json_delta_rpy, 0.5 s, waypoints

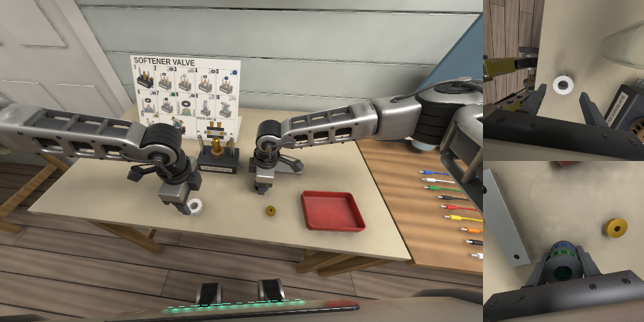R 399 -84 13, 0 0 -100, -99 16 0, 49. L 331 129 61, 0 0 -100, 99 -16 0, 64. Base. Head -3 50. Camera 117 -4 474, 64 -3 -77, -5 -100 0

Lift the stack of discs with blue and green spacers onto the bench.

{"right": {"position": {"x": -0.2, "y": 0.2, "z": -1.8}, "rotation": {"roll": 0.0, "pitch": 0.1, "yaw": 0.0}, "grip": 0.68}, "left": {"position": {"x": 0.0, "y": 0.0, "z": -0.1}}, "base": {"forward": 0.1, "left": 0.0, "turn_left": 0.0}}
